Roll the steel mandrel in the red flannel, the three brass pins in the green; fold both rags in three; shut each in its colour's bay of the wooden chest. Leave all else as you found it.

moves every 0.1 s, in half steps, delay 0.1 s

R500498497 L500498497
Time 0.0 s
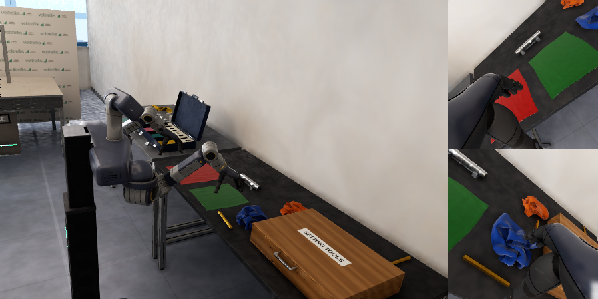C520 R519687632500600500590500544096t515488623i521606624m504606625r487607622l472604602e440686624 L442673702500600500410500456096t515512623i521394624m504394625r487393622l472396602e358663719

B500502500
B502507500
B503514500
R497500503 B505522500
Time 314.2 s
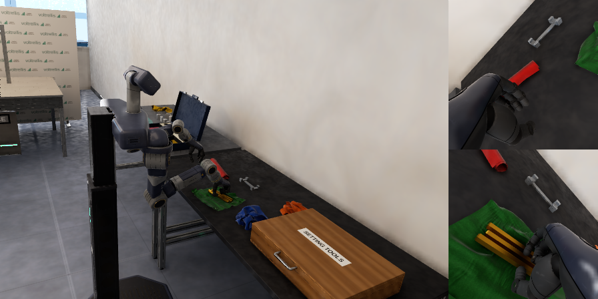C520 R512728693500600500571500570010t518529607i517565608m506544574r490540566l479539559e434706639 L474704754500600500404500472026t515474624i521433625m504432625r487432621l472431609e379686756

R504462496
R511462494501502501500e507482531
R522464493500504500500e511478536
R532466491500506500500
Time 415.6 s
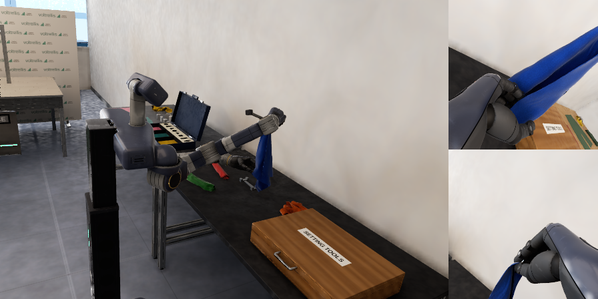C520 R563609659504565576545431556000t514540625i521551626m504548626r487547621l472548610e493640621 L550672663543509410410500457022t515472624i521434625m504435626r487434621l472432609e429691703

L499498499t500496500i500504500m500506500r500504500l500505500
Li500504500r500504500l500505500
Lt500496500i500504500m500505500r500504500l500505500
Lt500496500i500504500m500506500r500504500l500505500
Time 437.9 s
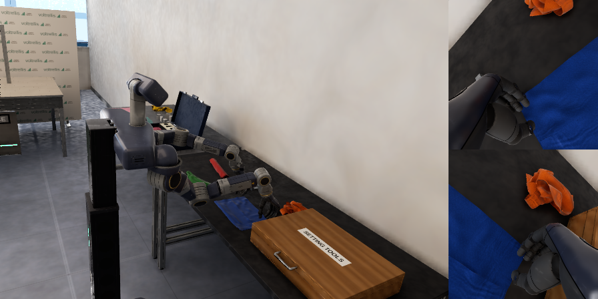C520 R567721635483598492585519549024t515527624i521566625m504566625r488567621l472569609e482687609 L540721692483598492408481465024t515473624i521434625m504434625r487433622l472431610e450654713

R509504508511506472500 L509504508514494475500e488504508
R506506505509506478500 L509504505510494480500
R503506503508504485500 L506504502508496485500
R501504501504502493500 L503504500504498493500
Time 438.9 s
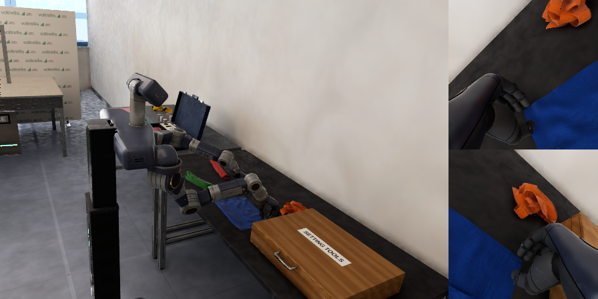C520 R569722637500600500589500546024t515527624i521566625m504566625r488567621l472569609e475693606 L543722695500600500408500460024t515473624i521434625m504434625r487433622l472431610e447656715

R496520499 L497520497
R494526498 L497524497
R496524496501498499500 L500522497
L500514497
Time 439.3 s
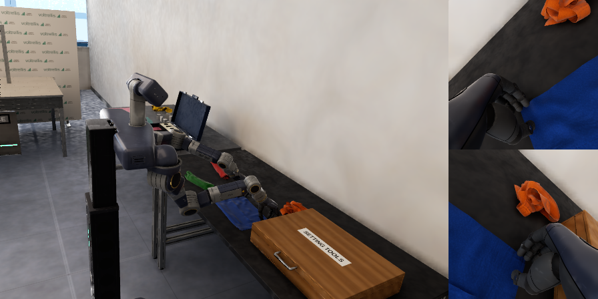C520 R569727637500600500589500546024t515527624i521566625m504566625r488567621l472569609e474695604 L543727695500600500408500460024t515473624i521434625m504434625r487433622l472431610e447659714

R499502499
R499500499
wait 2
L497498497
hold
R499502499 L499502499
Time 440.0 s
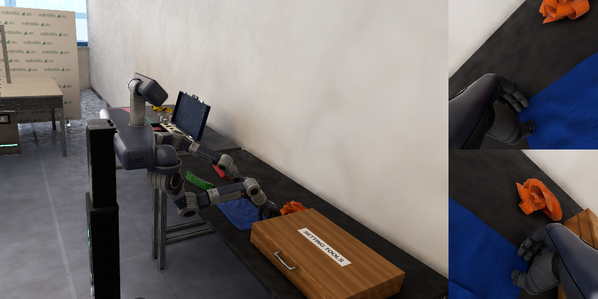C520 R569728637501600500589499546024t515527624i521566625m504566625r488567621l472569609e474696604 L543728694500600500408500460024t515473624i521434625m504434625r487433622l472431610e447660714

R499504499
R499506499
R500508497 L499502499
Ri500501500r500498500l500497500 L499504499
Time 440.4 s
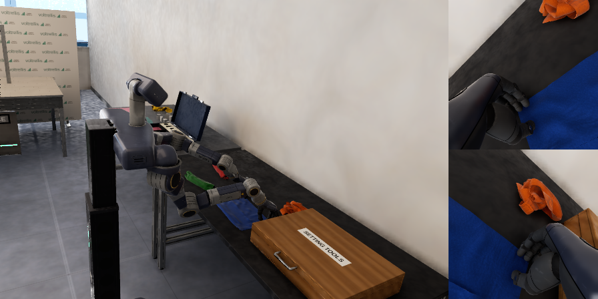C520 R569728637501600500589499546024t515527624i521566625m504566625r488567621l472569609e474696604 L543728694501600500408501460024t515473624i521434625m504434625r487433622l472431610e447660714

Rt500505499i500499500m500499500r500495500l500495500
Rt501509498i500496499m500498499
Rt501511498
Rt501507499l501498500
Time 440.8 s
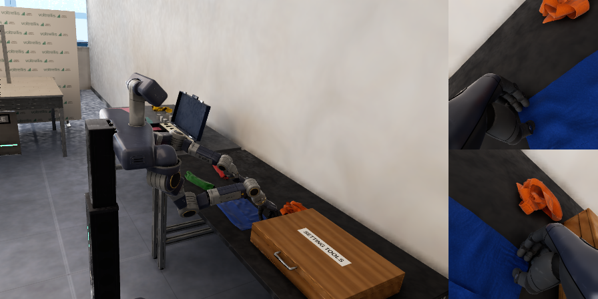C520 R569729637501600501589499546015t516534623i521563624m504564624r488562621l472564609e474696604 L543728694501600500408501460024t515473624i521434625m504434625r487433622l472431610e447660714

Rt500502500r500499500
Rt500498501i500500501m500499501r500498500l500498500 Li500499500m501499500
Rt499497501
Rt499496501i500501501
R496506496t500502500i500498500m500498500r500498500l500498500 Lt500495500i500504500m500504500r500505500l501506500
R494506495t501509497i500495498m500496499 L497504497
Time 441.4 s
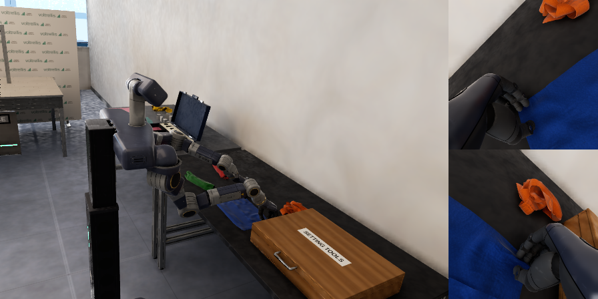C520 R569728637501600501589498546013t515534623i521562625m504563625r488560621l472562609e474696604 L543728694501600500408501460023t515472624i521434625m505434625r487434622l472432610e447660714

R494506495t501515495i500491498m500495499 L496502496i500504500m499505500r500505500l500506500
R493506496t501514495i500492498m500496499r500499500l500499500 L493502496t500496500i500504500m499505500r500505500l500506500
R493504496t501509497r500499500l500499500 Lt500496500i500504500m500505500r500505500l500506500
R493506496t501509497m500498500r500498500l500498500 L496504496t500496500i500504500m500505500r500505500l500506500
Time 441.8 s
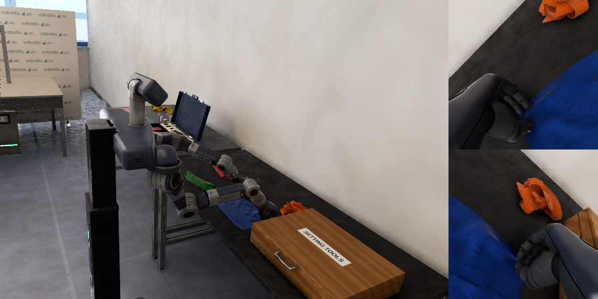C520 R568729637501600501589499546001t516542621i521558624m504558623r488558621l472560609e473696603 L542728694501600500408501460012t515467624i521440625m504441625r487441622l472441610e446660714

R493506496i500494499m500498500 L494504495t500495500i500505500m500505500r500506500l500506499
Rt501510496m500497499r500498500l500498500 L493502496t500495500i500504500m500505500r500506500l500506500
R494506495i499493498r500498500 L494504498t500495500i500505500m500505500r500506500l500506500
R493506496t501511496i499492498m500497500l501498500 L496504496t500495500i500505500m500505500r500506500l500505500
